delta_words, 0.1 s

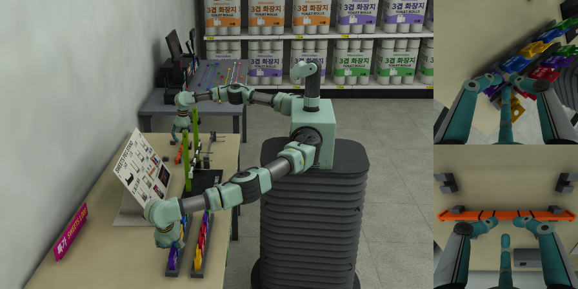R -224 977 2078, -10 99 2, -58 -5 -81, 32, tips 0 -24 147, 20 12 147, -21 12 146. L -187 946 1174, 5 87 48, 9 -49 87, 16, tips 0 16 147, 14 -8 147, -14 -8 147. Base. Camera 1052, -1 44 90, 100 3 0

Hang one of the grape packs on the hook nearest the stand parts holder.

R right 0 open 1t500500500i500500500m500500500 L down 1 close 2t500497500i498502500m503501500 B500500500
